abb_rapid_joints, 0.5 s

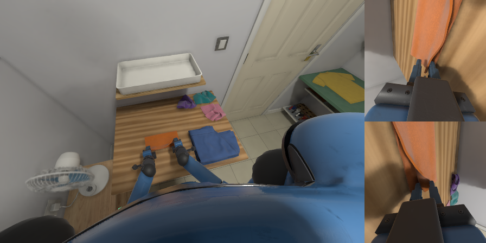R joints -34 -16 101 -37 -43 -41, 459 -68 796, 78 4 -62, 62 3 79, 22. L joints -27 -21 104 -37 -41 -41, 447 130 796, 79 5 -62, -62 -4 -79, 22. Torso joints 696. Base. Camera 98 -18 1609, 53 -14 -84, -26 -97 0
T_ROB_R: MoveAbsJ [-34.3,-16.3,100.7,-36.6,-43.3,-41.1], vmax, fine, tool0;
T_ROB_R: g_MoveTo 22.4;
T_ROB_L: MoveAbsJ [-26.5,-21.1,104.2,-36.7,-41.3,-41.1], vmax, fine, tool0;
T_ROB_L: g_MoveTo 21.8;
Set_torso [696.5];
Set_base [0.0,0.0,0.0];

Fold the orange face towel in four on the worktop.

T_ROB_R: MoveAbsJ [-36.1,-18.6,105.2,-36.6,-46.0,-40.9], vmax, fine, tool0;
T_ROB_R: g_MoveTo 24.8;
T_ROB_L: MoveAbsJ [-28.5,-23.4,108.3,-36.9,-44.0,-40.2], vmax, fine, tool0;
T_ROB_L: g_MoveTo 26.8;
Set_base [0.1,-0.1,0.0];
